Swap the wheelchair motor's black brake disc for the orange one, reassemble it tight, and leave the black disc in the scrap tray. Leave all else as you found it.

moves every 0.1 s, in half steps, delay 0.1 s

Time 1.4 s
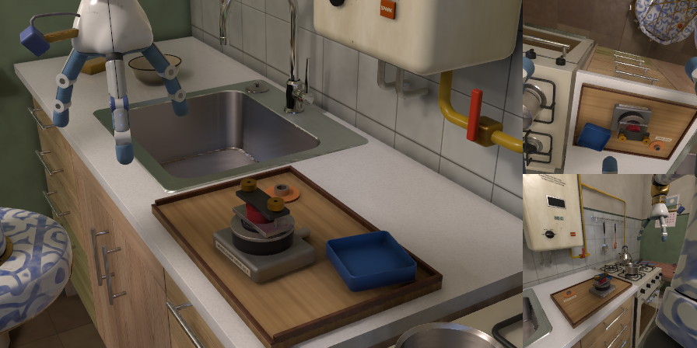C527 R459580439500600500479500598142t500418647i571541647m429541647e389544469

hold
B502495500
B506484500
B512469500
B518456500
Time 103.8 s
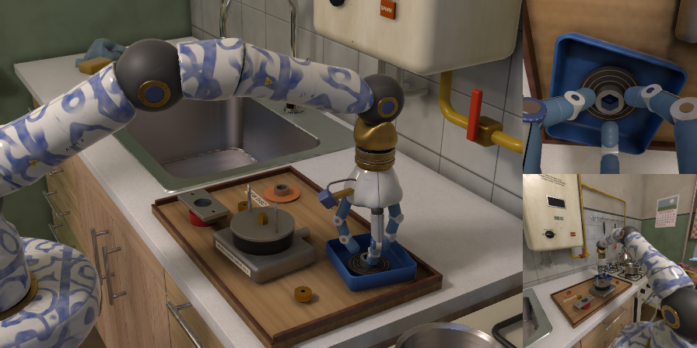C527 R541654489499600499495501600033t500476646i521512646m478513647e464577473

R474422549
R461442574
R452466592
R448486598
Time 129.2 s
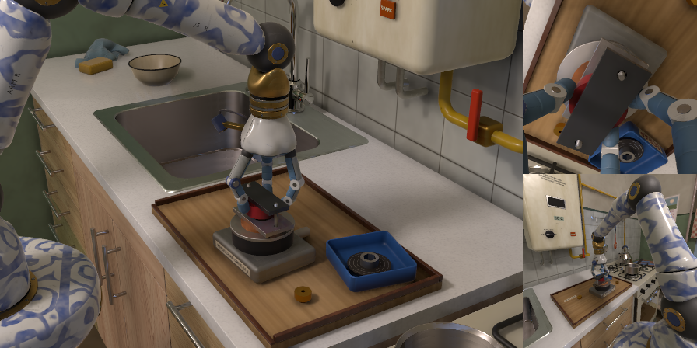C527 R501640502497600499585503552044t500457646i520512646m480512646e431547479

Rt500506499i493496497m506495497
Rt500499500i501500500m499500500
Rt500499500i501501500m499501500
Rt500499500i501501500m499501500
Rt500498500i501501500m498501500
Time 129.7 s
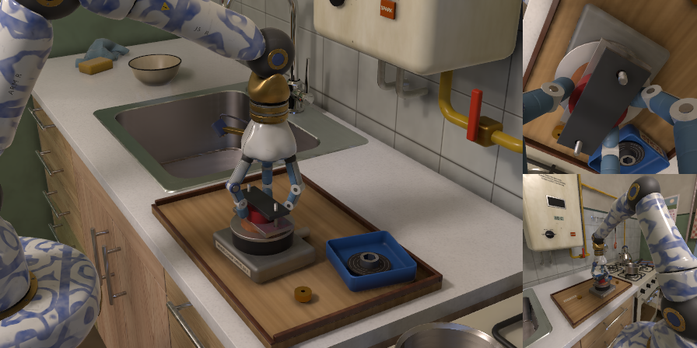C527 R501642502497600499585503552049t500454647i522513647m478514647e432547479

Rt500495500i506503500m494503500
Rt500489500i516509500m484508500
Rt500491500i518510500m483509500
Rt500496500
Rt500501500
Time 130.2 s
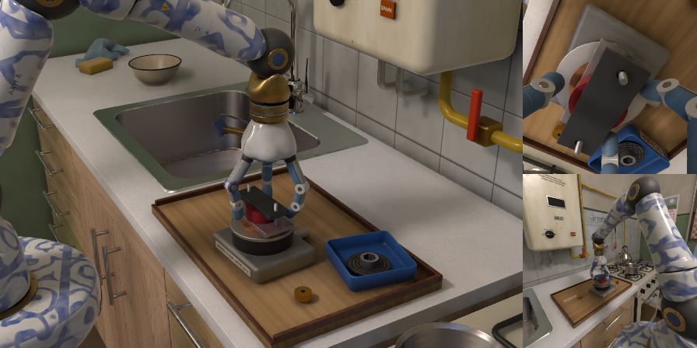C527 R501642502497600499585503552073t500445647i534520647m465520647e432547479

Rt500503500
Rt500504500
Rt500505500
Rt500505500
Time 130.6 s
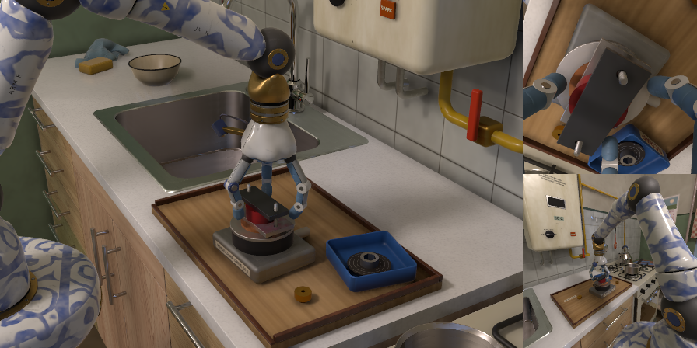C527 R501642502497600499585504552081t500448647i541524647m459524647e432547479

hold
hold
hold
R500498500
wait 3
R500482500
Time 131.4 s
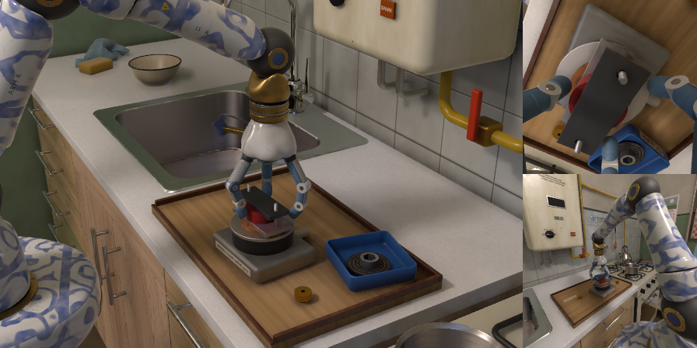C527 R501642502497600499585504552079t500452647i541524647m459524647e432547479

R500462498500498500500t500503500i498498500m502498500
R505442484502488500500t500508500i493496500m507496500
R514434463502472500500t500512500i490494500m510494500
R525450433502448500500t500512500i489494500m511494500
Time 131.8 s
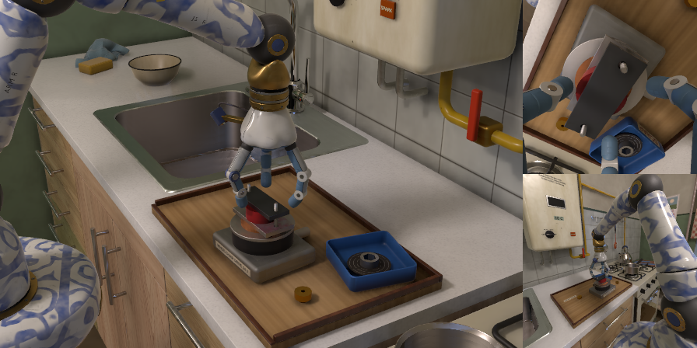C527 R501636501497600499584503553076t500454647i540523647m460523647e430546478

R532478412502426500500t500512500i489494500m511494500
R536510402502416500500t500512500i489494500m510494500
R536532404500412498500t500506499i492496498m508496498
R530556419500414498500t500502500i498499500m502499500
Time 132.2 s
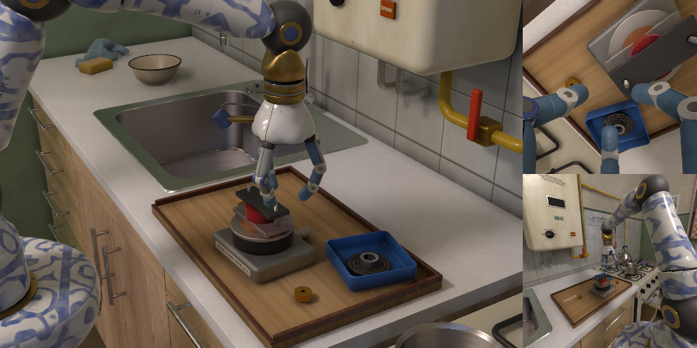C527 R506628487498600500556502583047t500469647i527516647m473516647e431547471

R523574433500414498500t500503499i497498499m503498499
R518586451500414498500t500511496i488493495m512493495
R511584471500422498500t500501500i499499500m501499500
R503568488500446498500t500504499i494496498m506496498
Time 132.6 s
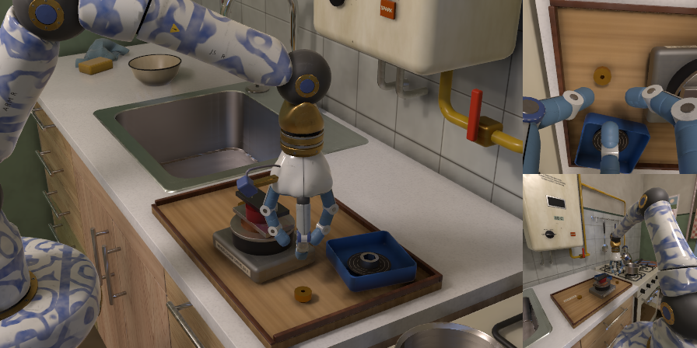C527 R513643470499600500489500599029t500477645i519511645m480511645e438551464

R500544496500470498500t500495502i506503503m495503503
R500522498
Ri505503502m495503502
R500500502500500500500
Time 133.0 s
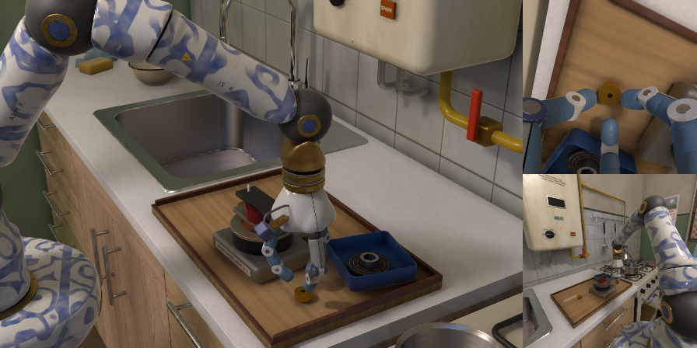C527 R513654468500600500463500593029t500476646i520511646m481511646e442554461

hold
R500502500
R500510500
R500516500
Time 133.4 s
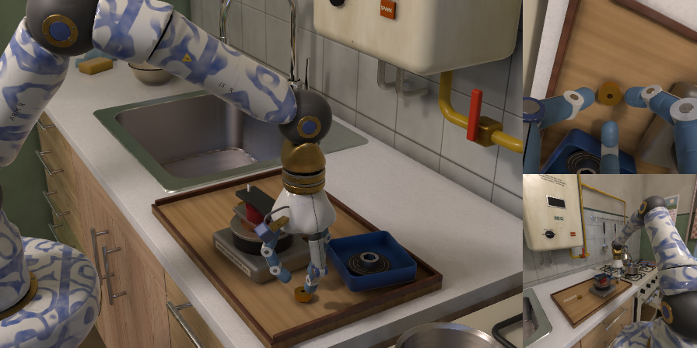C527 R513654468500600500463500593034t500475646i522512647m478512647e442554461

R500522500
R498524500
R500522500
R500518500
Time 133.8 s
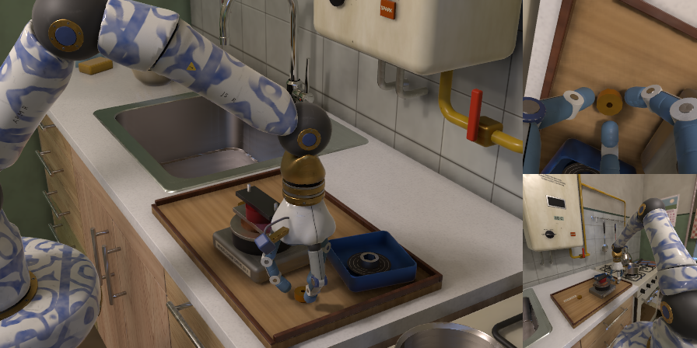C527 R513659468500600500463500593034t500475646i522512647m478512647e443556461

R500512500
hold
hold
Rt500502500i498499500m502499500
Rt500508500i496498500m504498500
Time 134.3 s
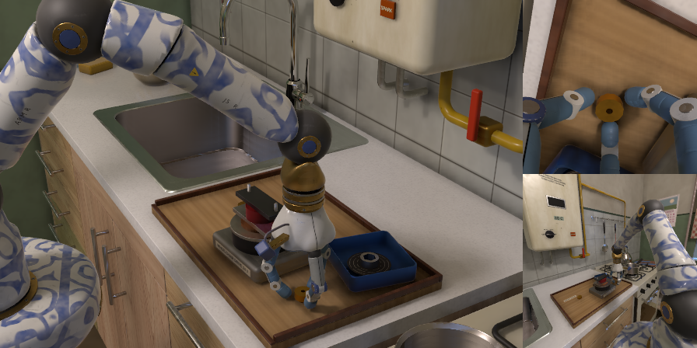C527 R513661468500600500463500593034t500475646i522512647m478512647e444556460

Rt500509500i496498500
Rt500504500i496498500m504497500
Rt500498500i496498500m504497500
Rt500501500i499499500m501499500
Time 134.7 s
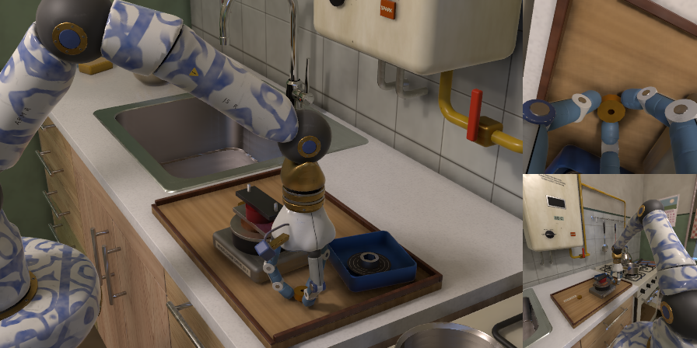C527 R513661468500600500463500593024t500481647i518510647m482510647e444556460

Rt500507498i494496497m506497497
Rt500512495i487493493m513493493
Rt500514493i483491490m517491490
Rt500513494m516490491
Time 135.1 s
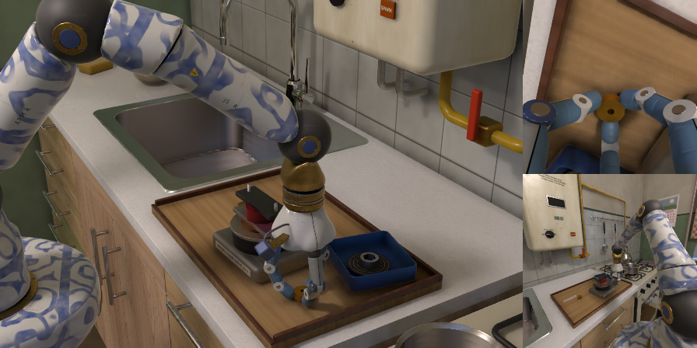C527 R513661468500600500463500593021t500483646i517509646m483510646e444556460

Ri484491491
hold
hold
R500484500500498500500
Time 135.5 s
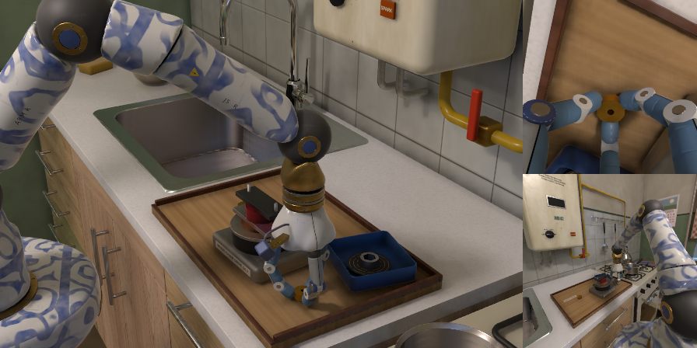C527 R513661468500600500463500593020t500483646i516509646m484509646e444556460

R500464500500490500500
R498440504500466500500
R494422510500440500500
R489408523500422500500
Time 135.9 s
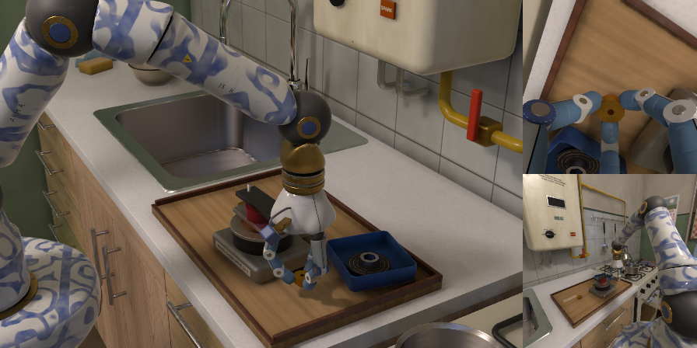C527 R513652469500600500448500585020t500483646i516509646m484509646e442554460

R486406537500416500500
R480412555500414502500
R473428569500412502500i484492492m516491492
R469450577500414502500
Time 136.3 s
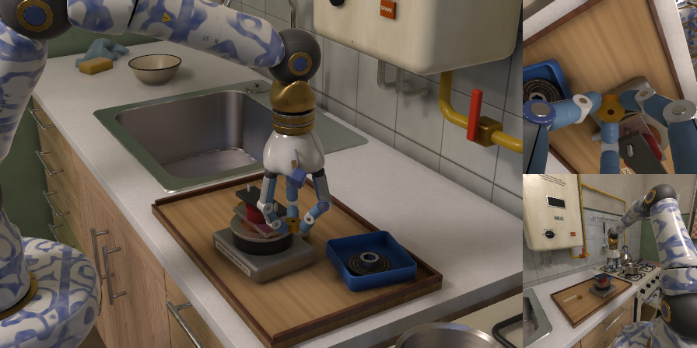C527 R510635476500600500412500548020t500483646i516509646m484509646e434549461

R469468577500422500500
R478494555502448500500
R487512529502474502500
R494514510
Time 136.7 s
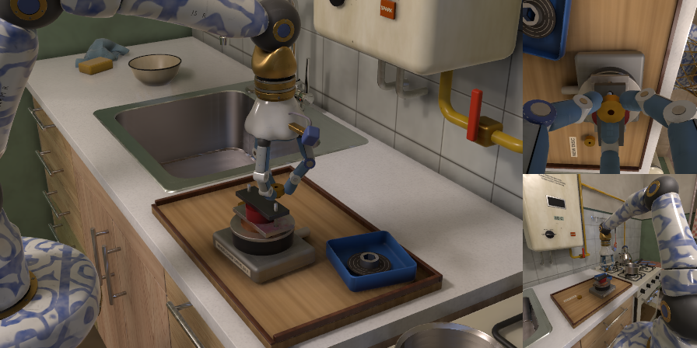C527 R504629491500600500400500495020t500483646i516510646m483510646e430546464

hold
hold
hold
R502502500500490500500
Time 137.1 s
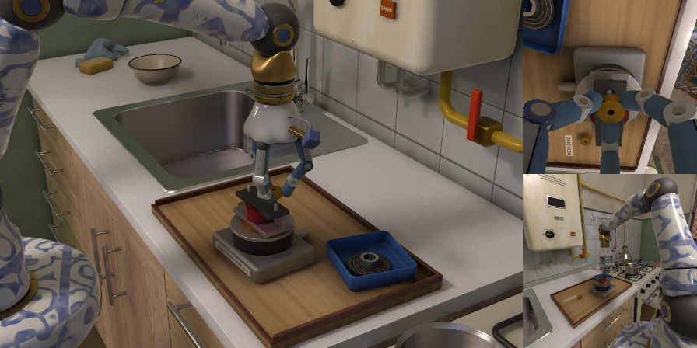C527 R504630492500600500400500493020t500483646i516510646m483510646e430547464

R502506500500480498500
R502508500500478498500
R502510500500484500500
R500512500
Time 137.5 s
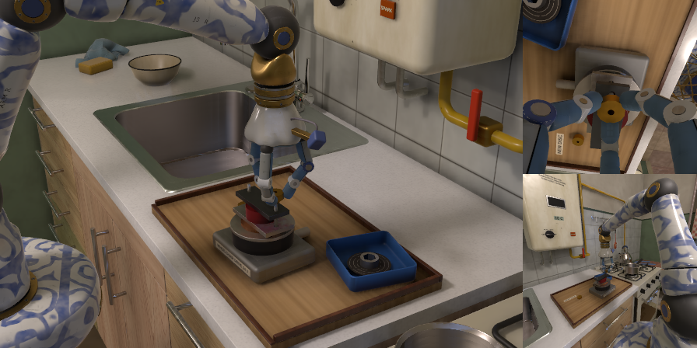C527 R504631492500600500402500480020t500483646i516510646m483510646e431547463

R500512500500498500500
hold
hold
hold
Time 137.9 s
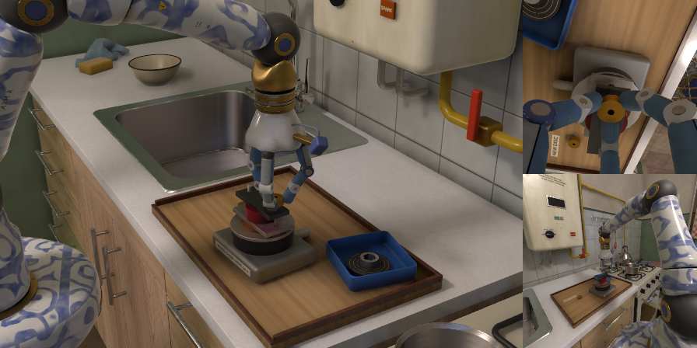C527 R504633492500600500402500478020t500483646i516510646m483510646e432548463

R500506500t500513493i483492491m517491490
R500510500500508500500
R500508500500546500500
R498504500500586500500
R498504500500608500500
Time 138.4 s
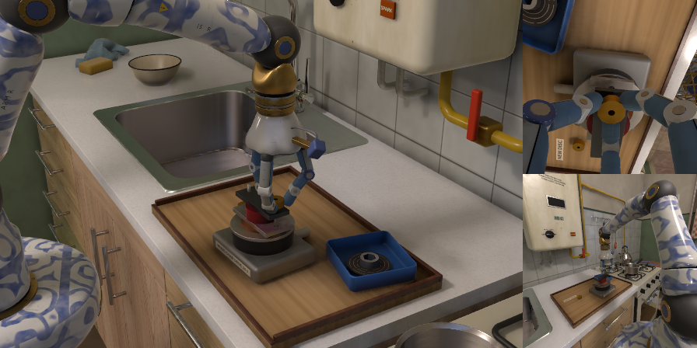C527 R504634492500600500400500491020t500484646i516510646m484510646e432548464

R500504500500616500500
R500502502500616500500
R500502502500616500500
R500502502502616500500
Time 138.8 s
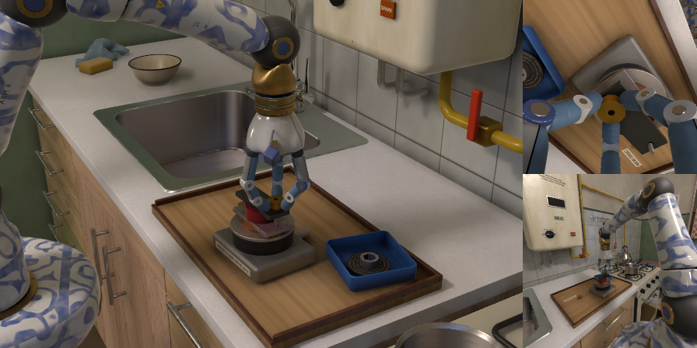C527 R504635492500600500424500565020t500484646i516510646m484510646e431547468

R500502502502616500500
R500502502500614500500
R500502502500614500500
R502502502500614500500
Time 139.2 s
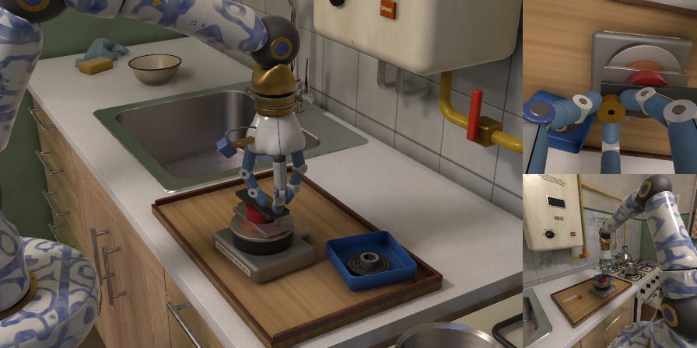C527 R504635492500600500496500600020t500483646i516510646m484510646e430546471

R502502502500616500500i482493491m515491492
R502502502500614500500
R502502502502616500500
R502502502502616500500
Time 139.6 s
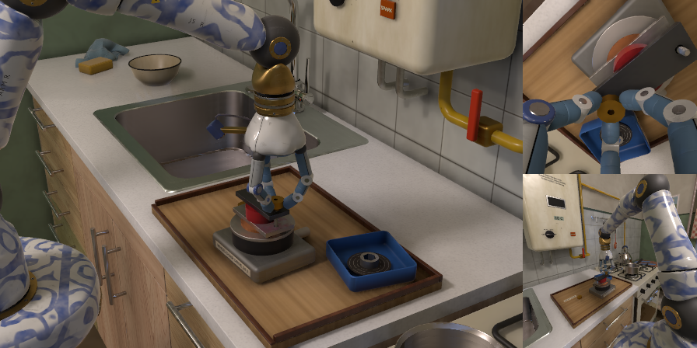C527 R504635492500600500570501571020t500483646i516509646m484510646e429546474

R504502502500616500500
R504502502500614500500
R504502500500614498500
R504502500500616498500
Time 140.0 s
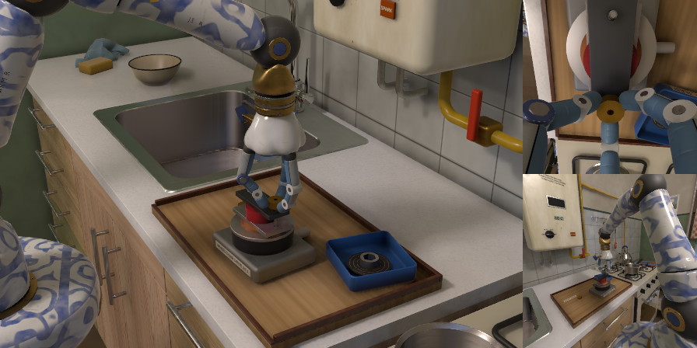C527 R504635492499600500600501497020t500483646i516509646m484509646e429546477

R504502500500618500500
R504502500500618500500
R502502498500616500500
R502502498500614498500
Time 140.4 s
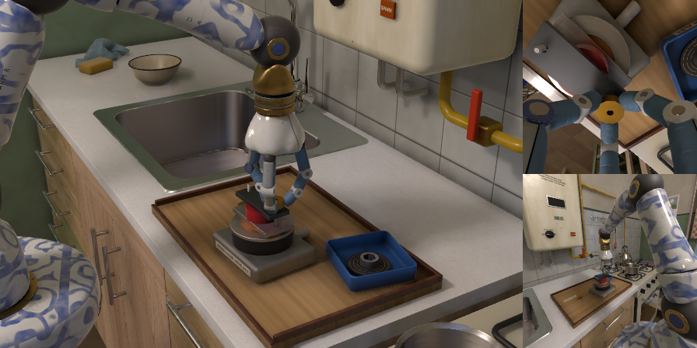C527 R504635492500600500573501432020t500483646i515510646m483509646e428546480

R502500498500616498500
R502500498500616500500
R502502498500616500500
R500500498500616500500e498502508
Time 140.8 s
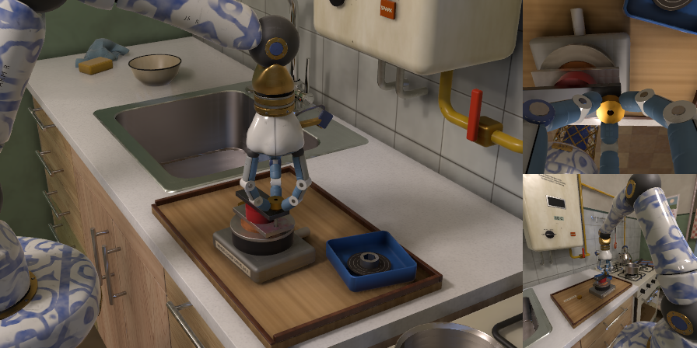C527 R504635492500600500490500401020t500483646i515510646m483509646e428546483

R500500498500608500500
R500500498500586500500
R500500500500558500500t500511495i487495494m513494494
R500500500500528500500t500504498i496498498m505498498
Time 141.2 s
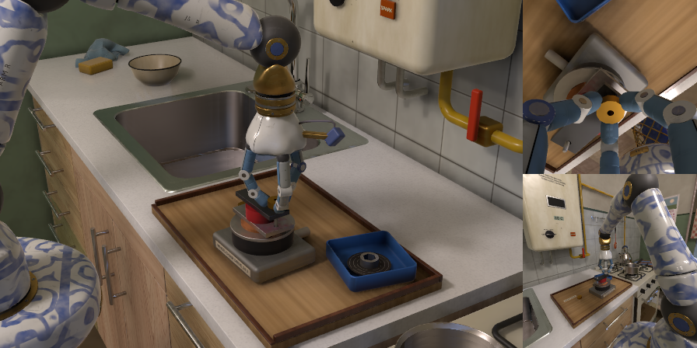C527 R504635492500600500425500434020t500483646i515510646m483509646e428546485

R500500500500504500500t500499500i501500500m499500500
R500500500500478500500t500498500i501500500m499500500
R500502500500452500500t500498500i501501500m499501500
R500502500500424500500t500498500i501501500m498501500
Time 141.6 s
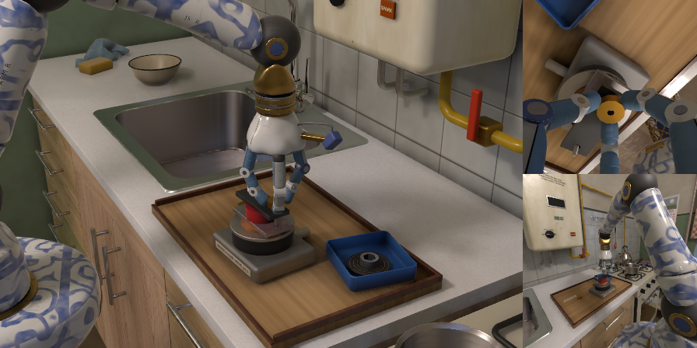C527 R504635492500600500421500439024t500481646i517511646m481510646e428546485

R500500500500404500500t500498500i501501500
R500498498500392500500
R500498500500388500500t500498500i501500500
R500500500500390500500i502500500m500501500
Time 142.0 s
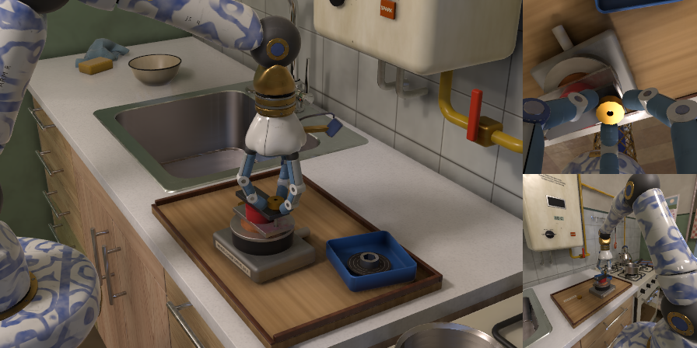C527 R504635492500600500473500404028t500479646i518512646m480511646e428546483

R500500500500390500500t500498500
R500500500500388500500i502500500
R500500500500390500500t500499501
R500500500500390500500
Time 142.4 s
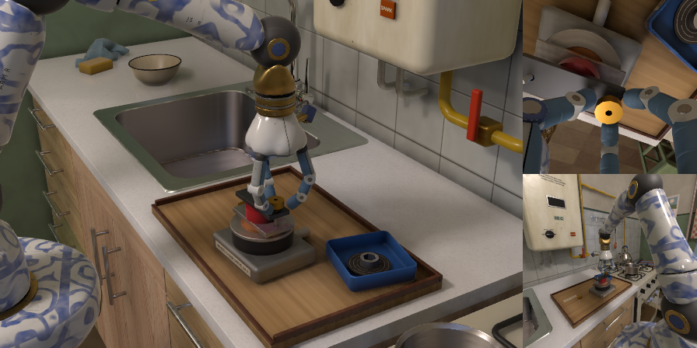C527 R504635492500600500550500414030t500477646i520512646m480512646e428546480

R500500500500390500500
R500498498500390500500
R500498498500390500500
R500500500498390500500
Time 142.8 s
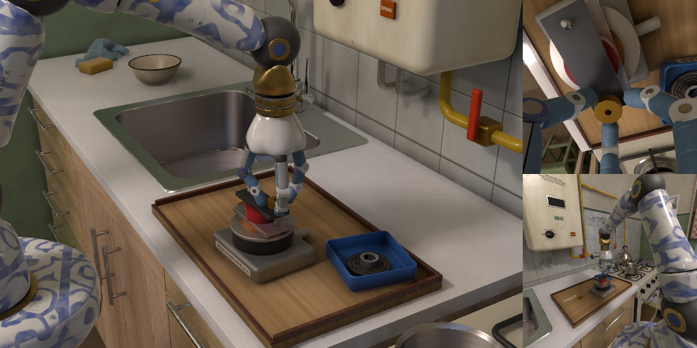C527 R504635492500600500597500475031t500476647i521512646m480512646e429546477

R500500500498390500500
R500500500500390502500
R500500500500390502500
R500500500500390500500
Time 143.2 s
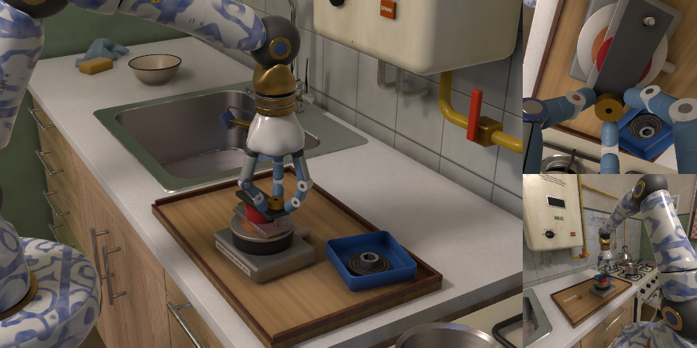C527 R504635492500600500586500552031t500476647i521512646m480512646e429546475

R500500500500392500500
R500498500500390500500
R500500500500388500500
R500500500500390500500
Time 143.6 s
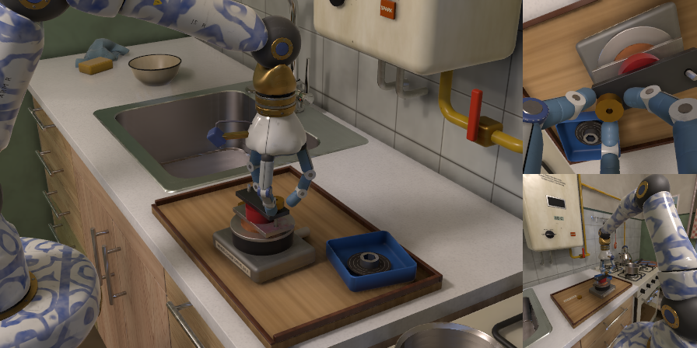C527 R504635492500600500523500597031t500476647i521512646m480512646e430546472

R498500500500390500500
R500498500500390500500
R500498500500392500500
R500500500500392500500
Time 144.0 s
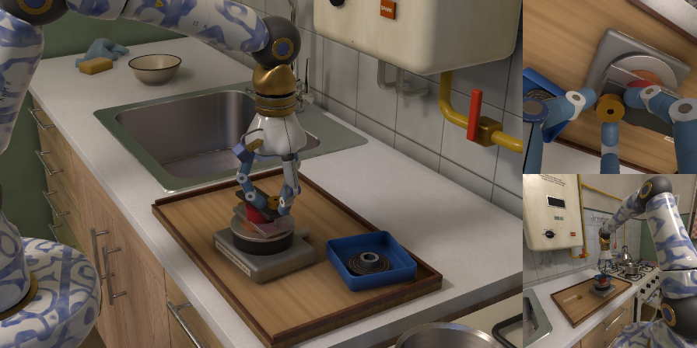C527 R504635492500600500446500584031t500476647i521512646m480512646e431547469

R500500500500388500500
R500500500500388500500
R500500500500396500500t500503500i498499500m502499500
R500500500500418498500t500506500i496498500m504498500
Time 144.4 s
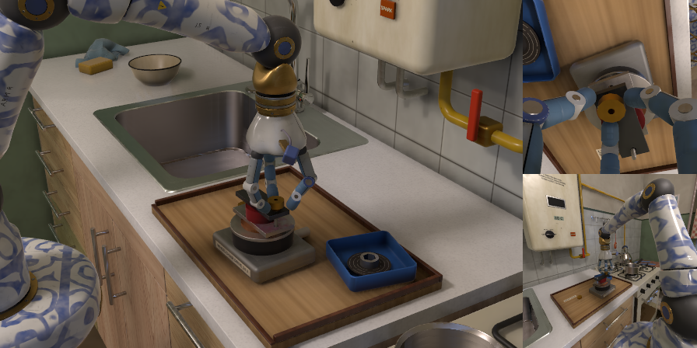C527 R504635492500600500402500521031t500476647i521512646m480512646e432547466

R500500500500444500500
R498498500500472500500t500505500i496498500m504498500e503502488
Rt500501499i499499499m501499499
Rt500506497i492495496m507496496
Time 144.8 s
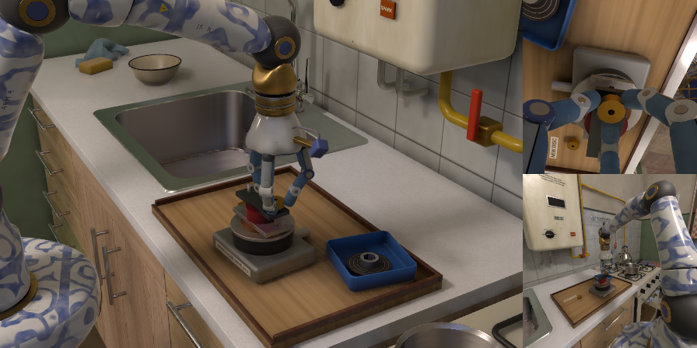C527 R504635492500600500403500477024t500481647i518511647m483510647e432548463

R500500500500500500500t500511495i487492493m513493493
R500500500500508500500t500513494i485491492m515492492
R500498500500546500500i485491492m515492492
R500498500500588500500t500512494
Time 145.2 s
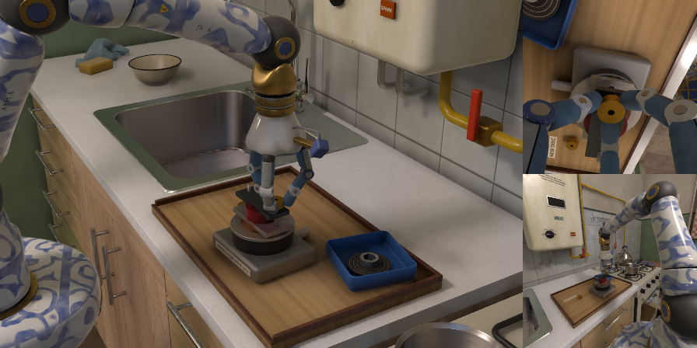C527 R504635492500600500402500478021t500483646i517510646m484509646e432548463

R500498500500610500500t500513494i484491491m515491492
R500498500500614500500i483491491
R500498500500614500500m515490492
R500498500500614500500
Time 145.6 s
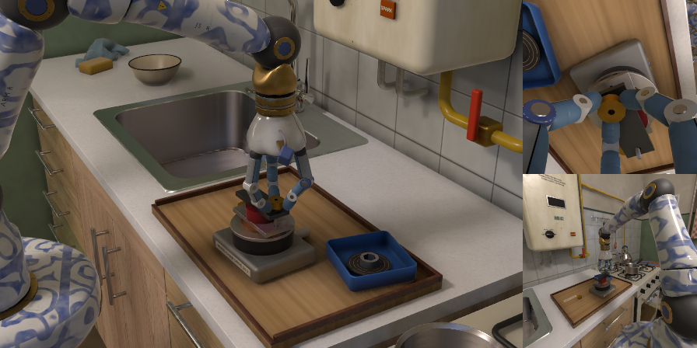C527 R504635492500600500412500547020t500483646i517509646m485510646e431547466

R500498500500616500500
R500498500500614500500
R500498500500614500500
R500498502500614500500
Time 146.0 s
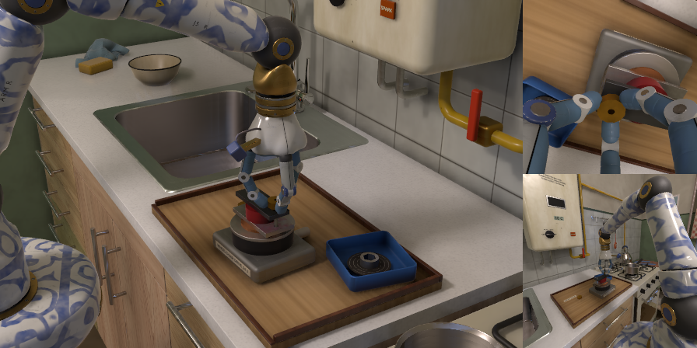C527 R504635492500600500475500597020t500483646i517509646m485509646e431547470

R500498502500616498500
R500498502500614498500
R500498502500612500500
R500498502502614500500t500514493i482493491m514490492
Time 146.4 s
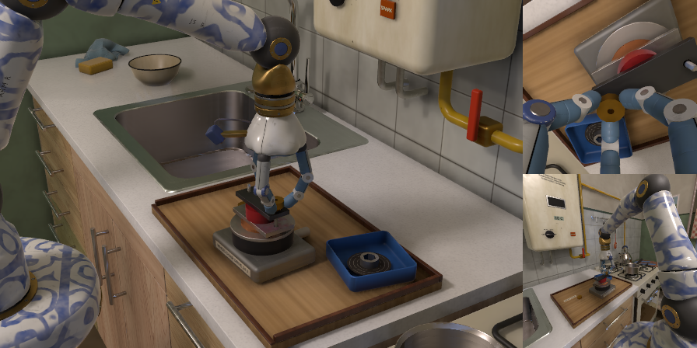C527 R504635492500600500545500589020t500482647i517509646m485509646e429546473

R502498502502616500500
R502498500500614500500
R502498500500616500500
R502498500500616498500
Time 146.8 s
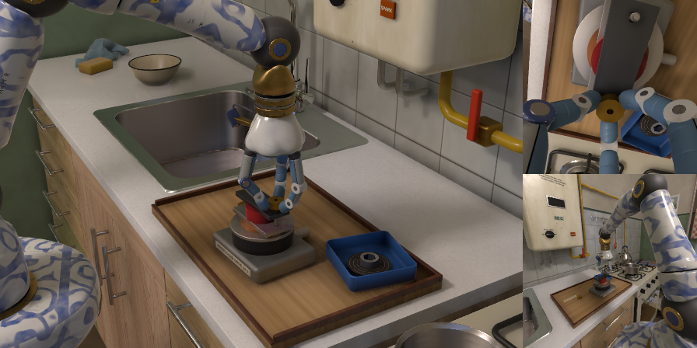C527 R504635492499600500598501518020t500482647i516509646m484508646e429546476

R502498500500616498500
R502498500500614500500
R502498500500614500500
R502498498500612498500i485492492m516492491
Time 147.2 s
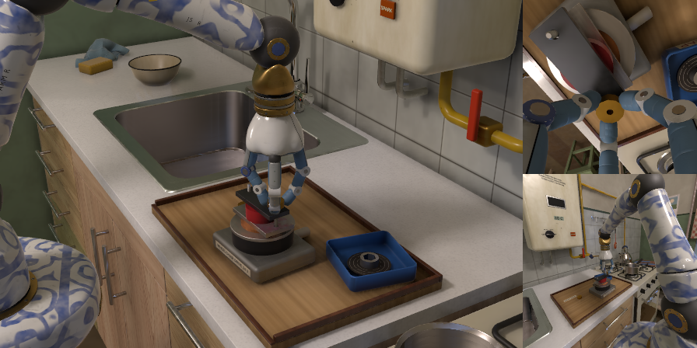C527 R504635492500600500579500439020t500482647i516509646m483508646e428546479

R502498498500614498500
R502498498500614500500
R502498498500614500500
R502498498500612498500
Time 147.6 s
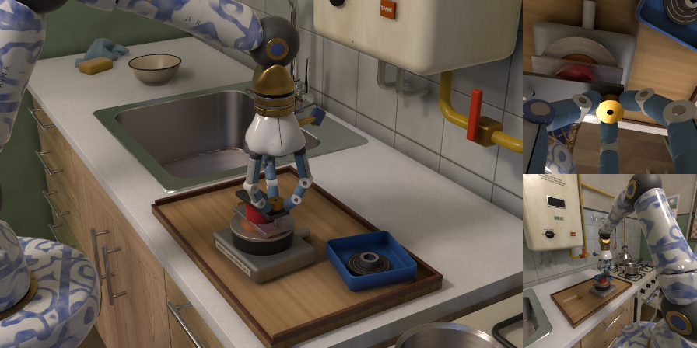C527 R504635492500600500509500400020t500482646i516509646m483508646e428546482

R500498498500614498500
R500498498500610500500
R500498498500586500500
R500498498500556500500t500511495i488493494m513493493
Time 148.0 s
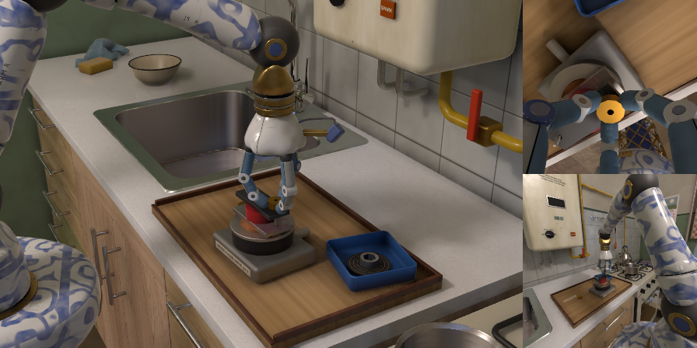C527 R504635492500600500434500425020t500483646i516510646m484509646e427546485

R500498498500528500500t500503498i496498498m504498498
R500498498500504500500t500499500i500501500m499500500
R500498498500478500500t500499500i501501500m499500500
R500498498498454500500t500498500i501501500m499501500
